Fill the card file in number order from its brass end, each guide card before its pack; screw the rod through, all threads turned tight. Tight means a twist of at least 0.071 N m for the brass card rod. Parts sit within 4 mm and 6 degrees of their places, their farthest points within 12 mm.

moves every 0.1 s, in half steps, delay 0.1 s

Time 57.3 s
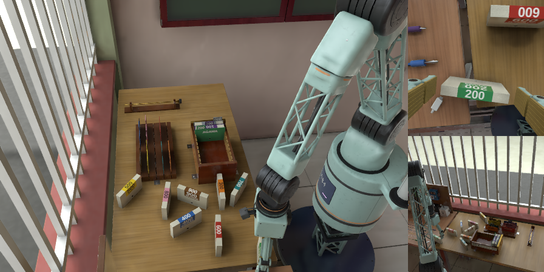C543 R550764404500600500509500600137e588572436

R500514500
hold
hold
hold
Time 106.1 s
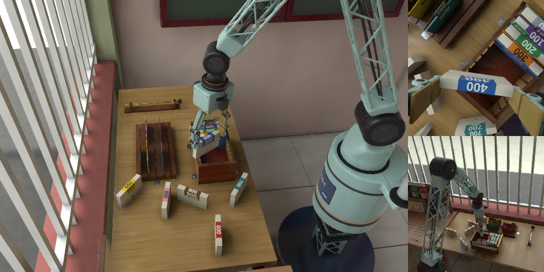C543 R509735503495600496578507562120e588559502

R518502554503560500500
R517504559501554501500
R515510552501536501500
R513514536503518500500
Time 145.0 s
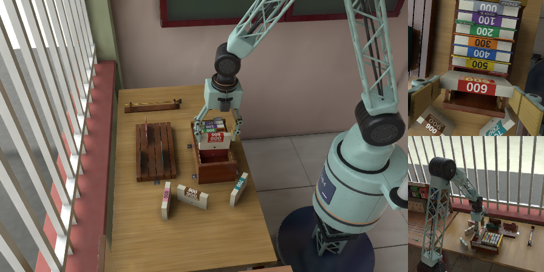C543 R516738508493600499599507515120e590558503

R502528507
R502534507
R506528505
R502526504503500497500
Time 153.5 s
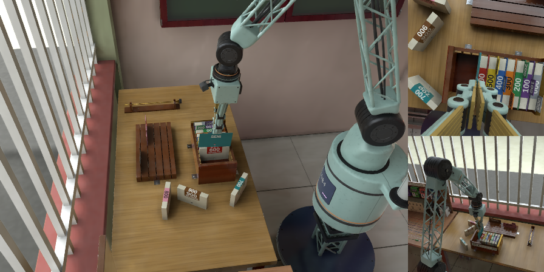C543 R517729509493600499486500599001e599554502

R500512500
R500526503
R502532504
R502532504
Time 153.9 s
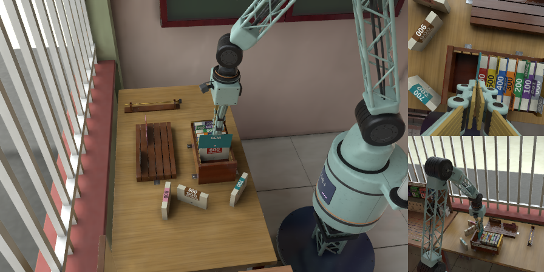C543 R517731509493600499486500599001e597555503

R504532501
R504530501500500500500
R500524500501500496500
R497522500501500493500
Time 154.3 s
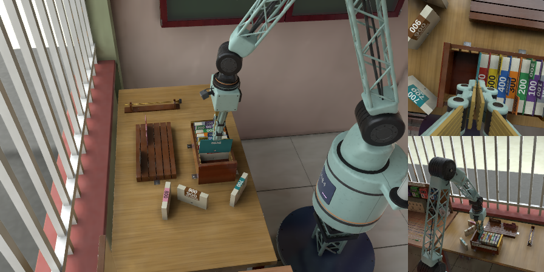C543 R517738509493600499486500599001e591558504

R493526499501500490500
R493530499501498490500
R496534499
R500530500
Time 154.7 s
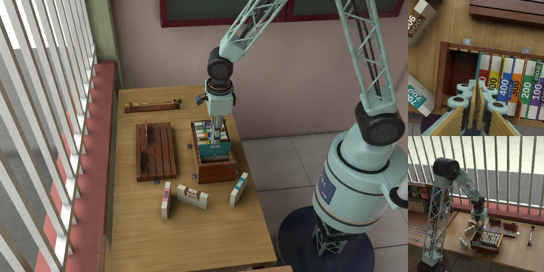C543 R516744509500600500486500599001e582562504

R503522500
R500514500
hold
hold
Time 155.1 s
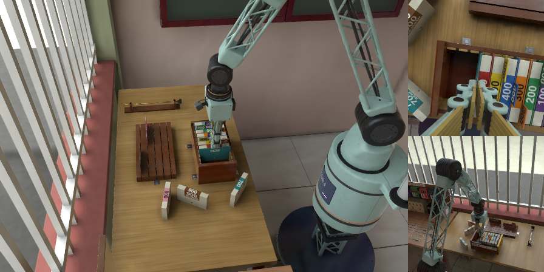C543 R516749509500600500486500599001e578564504

hold
hold
R500500500500500500540
R500498500500500500540
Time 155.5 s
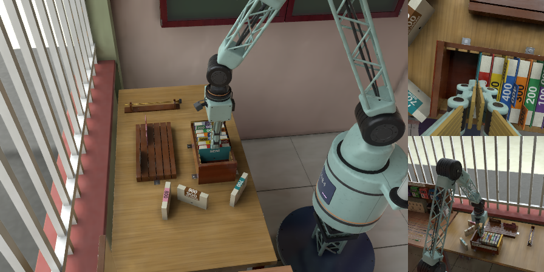C543 R516749509500600500486500599001e578564504

R500498500500500500540
R500496500500500500540
R500484500500500500540
R501466499500502500540
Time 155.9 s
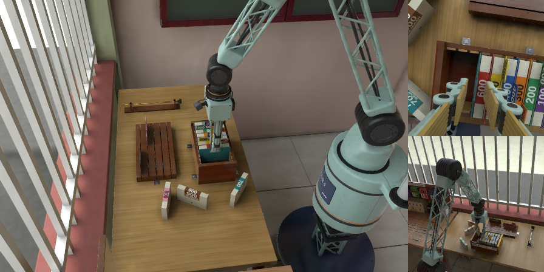C543 R516748509500600500486500599039e578564504

R507450490500502500540
R516448477500504500540
R534468450500516500540
R550494427500530500540
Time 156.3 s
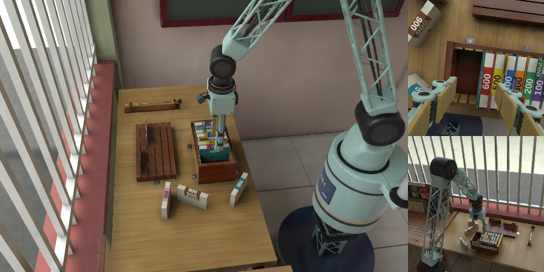C543 R518738505499600500489500599078e587559502

R558510412499538499540
R561514412499540499537
R558520418497538497500
R553530424497536497500
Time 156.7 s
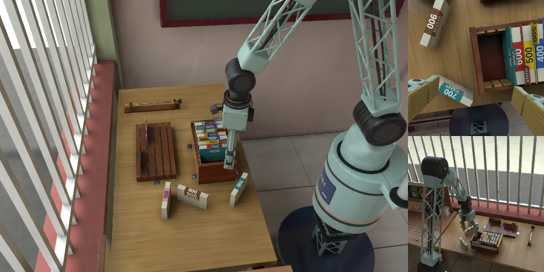C543 R531740487499600502518499598136e594556493

R544544437496534499500
R536556449496530499500
R524562468494526497500
R512564481496520496500
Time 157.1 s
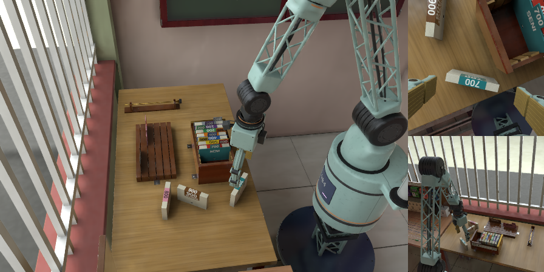C543 R539750474499600502541499591137e591558484

R505554494497510497500
R503540497
R503520500
hold
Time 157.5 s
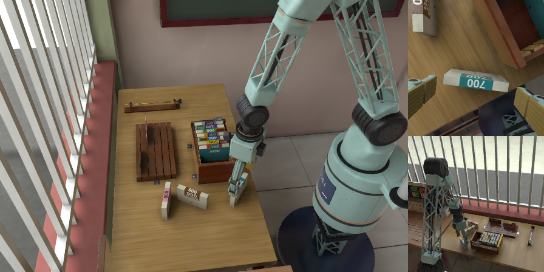C543 R541761472500600501547499588137e579564480

R500500500
hold
hold
hold
